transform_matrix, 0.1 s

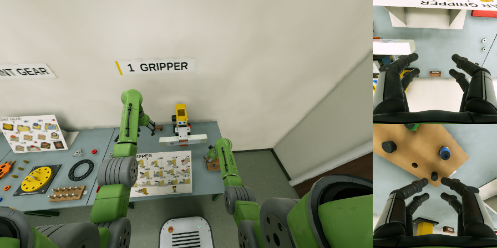R 528 -216 802, 20 16 -97, -64 77 0, 24, tips 18 -20 146, 18 20 147, -18 20 146, -18 -20 146. L 584 196 1083, 2 1 -100, 1 100 1, 67, tips 18 41 147, 18 -41 147, -18 -41 147, -18 41 147. Base. Camera 112 -7 1679, 65 -6 -76, -9 -100 0
right matrix: -0.746 -0.637 0.196 0.528 -0.615 0.771 0.164 -0.216 -0.256 0.002 -0.967 0.802; gripper: 0.024; thumb: 0.018 -0.020 0.146; index: 0.018 0.020 0.147; middle: -0.018 0.020 0.146; ring: -0.018 -0.020 0.146
left matrix: -1.000 0.009 0.019 0.584 0.009 1.000 0.006 0.196 -0.019 0.006 -1.000 1.083; gripper: 0.067; thumb: 0.018 0.041 0.147; index: 0.018 -0.041 0.147; middle: -0.018 -0.041 0.147; ring: -0.018 0.041 0.147
base: 0.000 0.000 0.000

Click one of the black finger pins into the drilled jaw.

right matrix: -0.745 -0.636 0.199 0.527 -0.615 0.771 0.163 -0.216 -0.258 -0.001 -0.966 0.792; gripper: 0.016; thumb: 0.018 -0.016 0.146; index: 0.018 0.015 0.147; middle: -0.018 0.015 0.146; ring: -0.018 -0.016 0.146
left matrix: -1.000 0.009 0.020 0.584 0.009 1.000 0.006 0.196 -0.019 0.006 -1.000 1.083; gripper: 0.066; index: 0.018 -0.041 0.146; middle: -0.018 -0.041 0.146; ring: -0.018 0.040 0.147
